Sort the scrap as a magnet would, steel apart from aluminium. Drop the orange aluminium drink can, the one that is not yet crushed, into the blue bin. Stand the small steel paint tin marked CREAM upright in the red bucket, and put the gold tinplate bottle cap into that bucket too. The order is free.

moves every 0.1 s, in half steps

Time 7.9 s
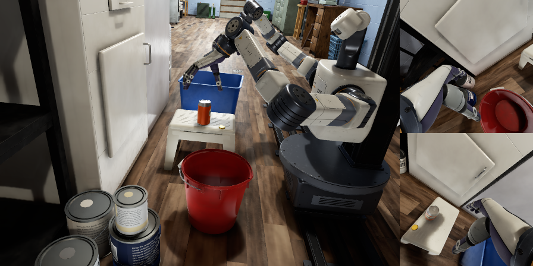C526 R534567610500600500400500509096t515488623i521606624m504606625r487607622l472604602e607561660 L506577497500600500600500490096t515512623i521394624m504394625r487393622l472396602e562566427

Rt500501500i500499500m500499500r500499500l500499500
R492514492t500505501i500498501r500495500l500497502
R480536480501500498500t500521504i500490503m500494501
R463562466500500496500t500510503i500493502m500498501
R451580457500502496500t500498500i500498500m500497500
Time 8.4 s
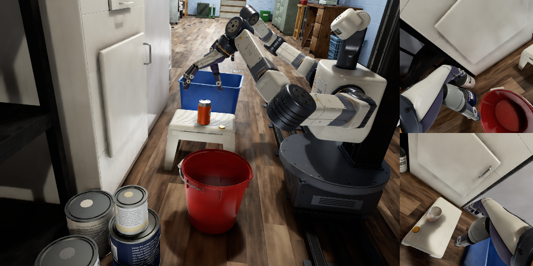C526 R529575605502600500400502510083t515501626i521597627m504603626r488602622l472601604e604562659 L506576497500600500600500491096t515512623i521394624m504394625r487393622l472396602e562566427

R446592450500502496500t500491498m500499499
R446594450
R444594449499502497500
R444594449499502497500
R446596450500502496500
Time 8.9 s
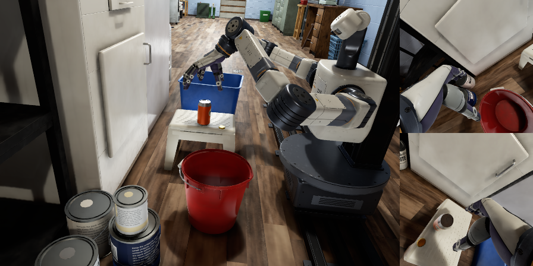C526 R515598592505600500401505511091t515493624i521596627m504601625r488602622l472601604e591569652 L506576497500600500600500490096t515512623i521394624m504394625r487393622l472396602e562566427

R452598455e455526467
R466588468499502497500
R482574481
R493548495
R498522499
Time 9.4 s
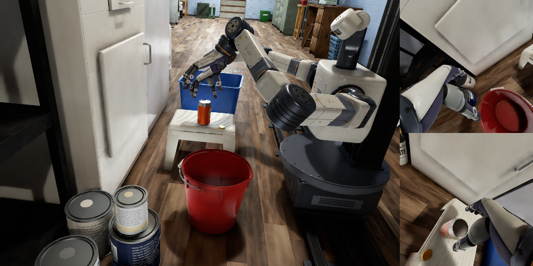C526 R509616587507600499401507512091t515493624i521596627m504601625r487602622l472601604e584575648 L506577497500600500600500490096t515512623i521394624m504394625r487393622l472396602e562566427

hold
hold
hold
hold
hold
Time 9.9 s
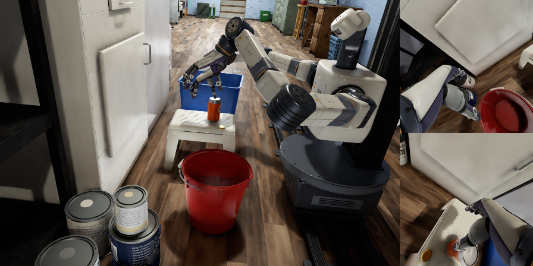C526 R509616587507600499401507512091t515493624i521596627m504601625r488602622l472601604e584575648 L506577497500600500600500490096t515512623i521394624m504394625r487393622l472396602e562566427

hold
R503500503
R517500516
R534500532
R552500551
R560504562500502500500t500504500i500503498m500496500r500496500l500497502
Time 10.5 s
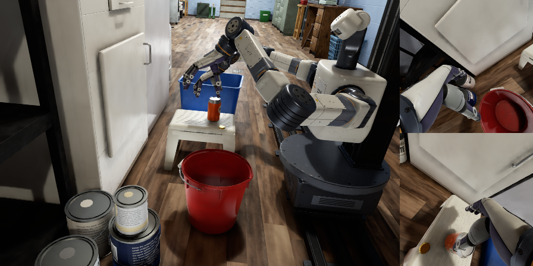C526 R515616592507600499401507512091t515493624i521596627m504601625r488602622l472601604e591576653 L506577497500600500600500490096t515512623i521394624m504394625r487393622l472396602e562566427

R553520554
R537542536
R519558517i500504498
R506564507i500504498
R500560500i500504498
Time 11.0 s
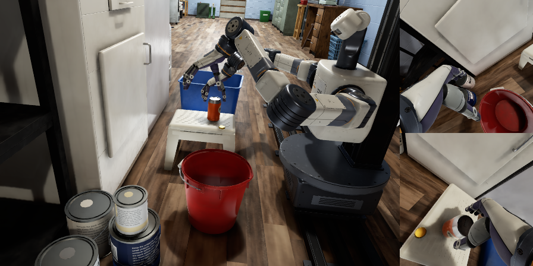C526 R523626601507600499401507513084t515497624i521595627m504598625r488598622l472598606e601581660 L506577497500600500600500490096t515512623i521394624m504394625r487393622l472396602e562566427

R500552500t500504500i500507498m500498500
R500530500t500511501i500503499m500496500
R500512500t500499500i500504498m500500501
Rm500501500
Ri501504498
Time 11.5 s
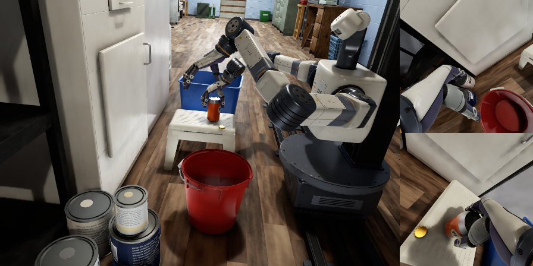C526 R523633601507600499401507513081t515499625i520595627m504596626r488598622l472598606e601583660 L506577497500600500600500490096t515512623i521394624m504394625r487393622l472396602e562566427

hold
hold
Rt500505500i500506498m500495500r500495500l500502499
Ri500509498
Rm500495500r500495500
Rt500504500m500495500r500495500l500502499
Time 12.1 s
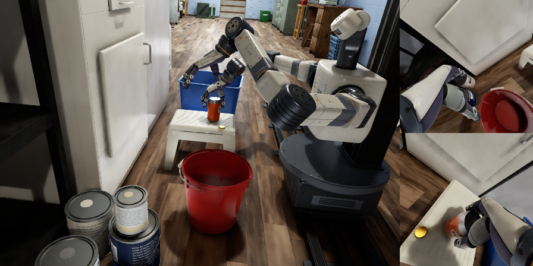C526 R523633601507600499401507513079t515502624i521600626m504592625r488593622l472600605e601583660 L506577497500600500600500490096t515512623i521394624m504394625r487393622l472396602e562566427

Rt500504500m500495500r500495500
Rt500504500m500495500r500495500
Rt500504500m500495500r500495500
Rt500504500m500495500r500495500
Rt500504500m500495500r500495500
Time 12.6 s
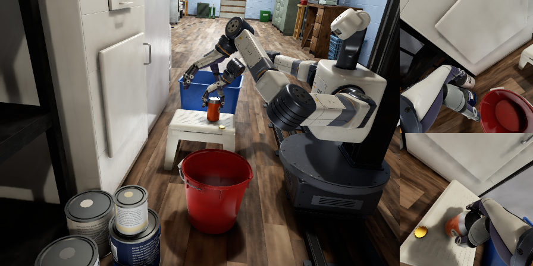C526 R523633601507600499401507513071t515507624i521602625m504585625r488585622l472602604e601583660 L506577497500600500600500490096t515512623i521394624m504394625r487393622l472396602e562566427

Rt500504500m500495500r500495500
Ri500499500m500499500r500505500
Rt500508500i500497501m500499500
Rt500511499i500496501m500498499
Rm500497499
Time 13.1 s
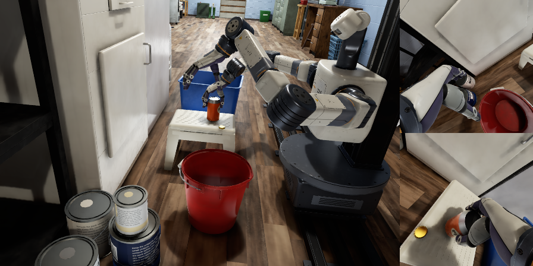C526 R523633601507600499401507513066t516511624i521598627m504585625r488588622l472602604e601583660 L506577497500600500600500490096t515512623i521394624m504394625r487393622l472396602e562566427

R500492500i500498500m500493499r500499500
R500478500t499507500i500497500m500490499r500498500
R499456502
R499432502r500498500
R489416510t499509499
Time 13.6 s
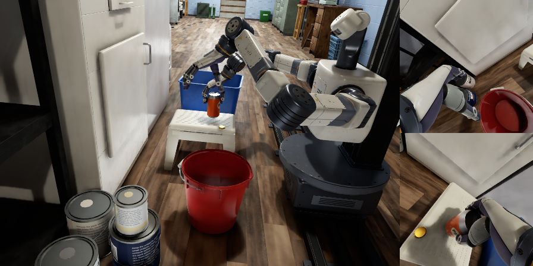C526 R523625601507600499401507513063t516511624i521594627m503585625r488587622l472602604e601581660 L506577497500600500600500490096t515512623i521394624m504394625r487393622l472396602e562566427

R476410524e497460497
R468418534e497466497
R469438535
R476464524
R488484512
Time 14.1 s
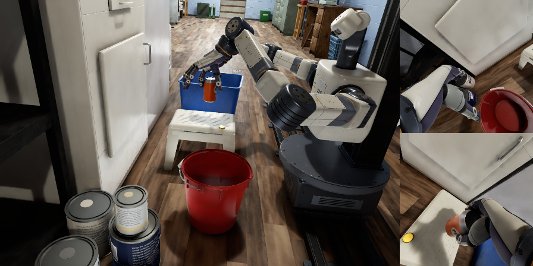C526 R517608608507600499401507513063t516512624i521594627m503585625r488586622l472602604e600574659 L506577497500600500600500490096t515512623i521394624m504394625r487393622l472396602e562566427

R497494503
hold
hold
B500496497
B500486487
B500472473
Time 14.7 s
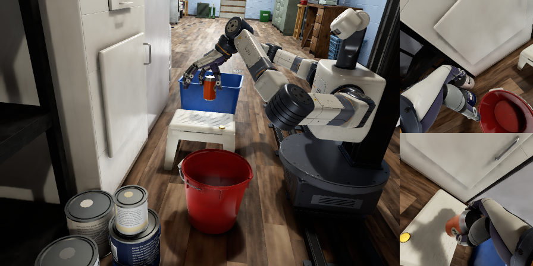C526 R518607612507600499401507514063t516512624i521594627m503585625r488586622l472602604e601574662 L506577501500600500599500489096t515512623i521394624m504394625r487393622l472396602e561566431

Rt498509499m501491499 B501457460
B502447451
B504441445
B506441444
B508446448
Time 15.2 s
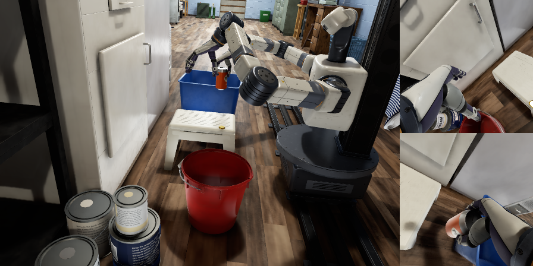C526 R537608663507600498406507532063t515512624i521594627m504585626r488586622l472602604e629574697 L506577556500600500596500471096t515512623i521394624m504394625r487393622l472396602e547566477

B509456457
B508467468
B505482482
hold
hold
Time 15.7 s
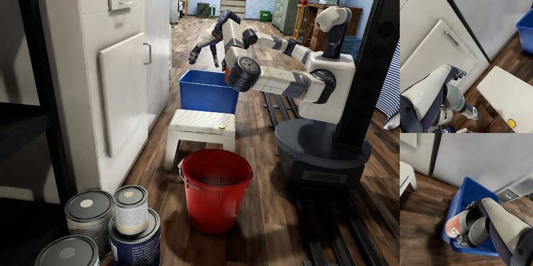C526 R550608690506600497409507541063t515512624i521594627m504585626r488586622l472602604e644574714 L508577587500600500592500462096t515512623i521394624m504394625r487393622l472396602e541566504

hold
hold
hold
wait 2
Li498500500m500512501r500507501l500501501
Li496500500m500543488r500533498l501518507
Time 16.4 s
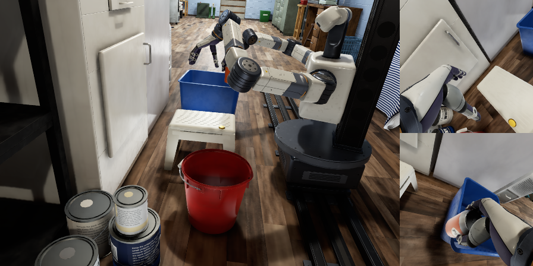C526 R550607689506600497409507541063t515512624i521594627m504585626r488586622l472602604e644574714 L508577586500600500592500462096t515512623i521394624m504396626r488394622l472396602e541566503

Li495500500m501559464r501562474l505549500
Lm502546454r502556453l507563474
Li498500500m502522464r501532449l505545454
Lm501505484r500508469l501518458
Lm501502493r501501488l500501478
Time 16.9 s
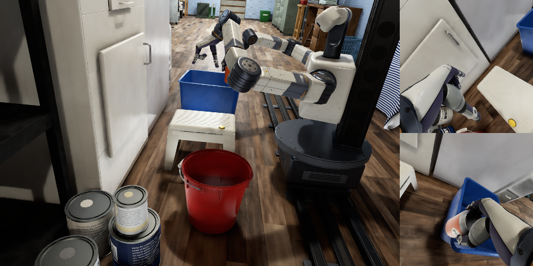C526 R550607689506600497409507541063t515512624i521594627m504585626r488586622l472602604e644574714 L508577586500600500592500462072t515512623i516395624m506456579r490460570l478462567e541566503

Lm500500495r501500496
R495500511500502500500 L504510500500498500500t500490501i500511501
R487502536501504503500 L512532497500494500500t500488501l501500499
R475506561502508505500 L523558493500490500500t500487501i500513501r500500499
R467508586504512506500 L533578490500486500500t500490497i499513490
